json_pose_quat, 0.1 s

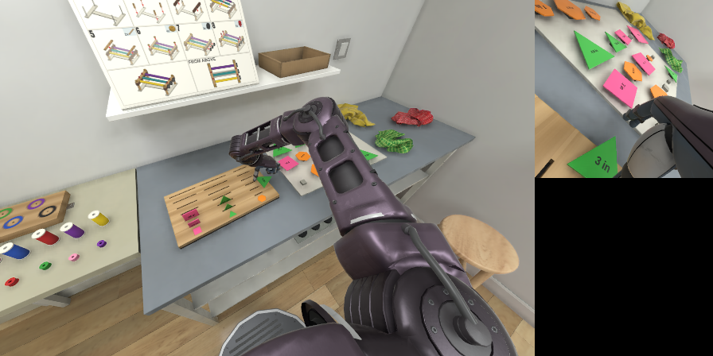R 564 -268 53, -1 0 -100, 7 -100 0, 81, tips 13 -11 103, 20 89 104, 5 89 105, -9 34 55, -18 33 50. Base. Head -28 47. Camera 122 -40 563, 60 -32 -73, -47 -88 0
{"arm": {"position": [0.564, -0.268, 0.053], "rotation": [0.002, -0.999, -0.037, 0.004], "gripper": 0.081, "thumb": [0.013, -0.011, 0.103], "index": [0.020, 0.089, 0.104], "middle": [0.005, 0.089, 0.105], "ring": [-0.009, 0.034, 0.055], "little": [-0.018, 0.033, 0.050]}, "base": [0.000, 0.000, 0.000], "head": [-0.489, 0.819]}

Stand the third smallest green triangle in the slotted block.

{"arm": {"position": [0.565, -0.268, 0.053], "rotation": [0.017, -0.999, -0.033, 0.003], "gripper": 0.065, "thumb": [0.013, 0.003, 0.104], "index": [0.020, 0.077, 0.105], "middle": [0.005, 0.077, 0.105]}, "head": [-0.491, 0.819]}
